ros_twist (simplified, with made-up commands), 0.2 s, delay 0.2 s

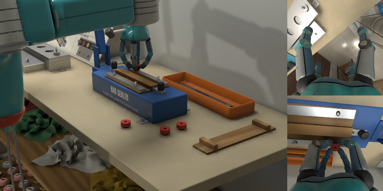R 537 -41 91, -1 1 -100, 72 70 0, 22, tips 0 -17 123, 17 0 124, 0 19 123, -19 0 123. L 339 336 190, 0 0 -100, 0 -100 0, 126, tips 0 73 123, 73 0 123, 0 -73 123, -73 0 123. Camera -275 -1090 495, 58 73 -35, 78 -63 -2

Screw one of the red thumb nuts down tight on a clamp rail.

right_twist: {linear: {x: 0.001, y: -0.003, z: 0.001}, angular: {x: -0.03, y: 0.00, z: -2.22}}
right_gripper: {position: 0.005}
right_thumb: {thumb_x: 0.000, thumb_y: 0.000, thumb_z: 0.000}
right_index: {index_x: 0.000, index_y: 0.000, index_z: 0.000}
right_middle: {middle_x: 0.000, middle_y: 0.000, middle_z: 0.000}
right_ring: {ring_x: 0.000, ring_y: 0.000, ring_z: 0.000}
left_twist: {linear: {x: 0.000, y: 0.000, z: 0.000}, angular: {x: 0.00, y: 0.00, z: 0.00}}
left_gripper: {position: 0.126}
left_thumb: {thumb_x: 0.000, thumb_y: 0.000, thumb_z: 0.000}
left_index: {index_x: 0.000, index_y: 0.000, index_z: 0.000}
left_middle: {middle_x: 0.000, middle_y: 0.000, middle_z: 0.000}
left_ring: {ring_x: 0.000, ring_y: 0.000, ring_z: 0.000}
